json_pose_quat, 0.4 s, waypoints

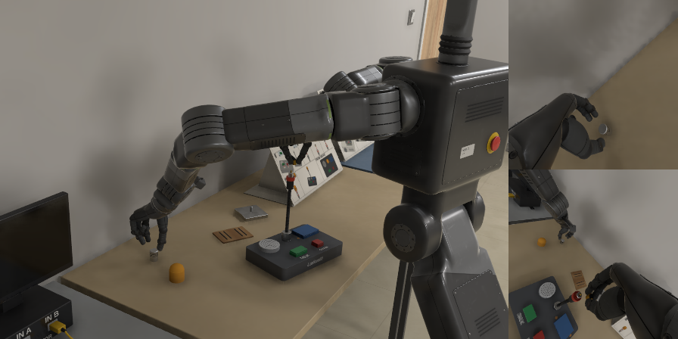R 355 89 274, 0 0 -100, 85 53 0, 3, tips 15 36 124, 24 55 126, 6 53 125, -10 43 56, -22 42 51. L 525 422 55, 0 -1 -100, -98 -19 0, 40, tips 15 -19 125, 24 -74 125, 6 -74 125, -10 -40 66, -21 -39 60. Base. Camera -694 1148 799, 70 -62 -35, -65 -76 5
{"right": {"position": [0.355, 0.089, 0.274], "rotation": [0.000, 0.487, 0.873, -0.002], "gripper": 0.003, "thumb": [0.015, 0.036, 0.124], "index": [0.024, 0.055, 0.126], "middle": [0.006, 0.053, 0.125], "ring": [-0.010, 0.043, 0.056], "little": [-0.022, 0.042, 0.051]}, "left": {"position": [0.525, 0.422, 0.055], "rotation": [0.002, 0.770, -0.638, 0.002], "gripper": 0.040, "thumb": [0.015, -0.019, 0.125], "index": [0.024, -0.074, 0.125], "middle": [0.006, -0.074, 0.125], "ring": [-0.010, -0.040, 0.066], "little": [-0.021, -0.039, 0.060]}, "base": [0.000, 0.000, 0.000]}

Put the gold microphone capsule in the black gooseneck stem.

{"right": {"position": [0.351, 0.104, 0.272], "rotation": [0.000, 0.486, 0.874, 0.000], "gripper": 0.000, "thumb": [0.016, 0.044, 0.122], "index": [0.022, 0.049, 0.123], "middle": [0.006, 0.050, 0.123]}, "left": {"position": [0.525, 0.421, 0.055], "gripper": 0.039, "ring": [-0.010, -0.040, 0.065], "little": [-0.021, -0.039, 0.059]}}
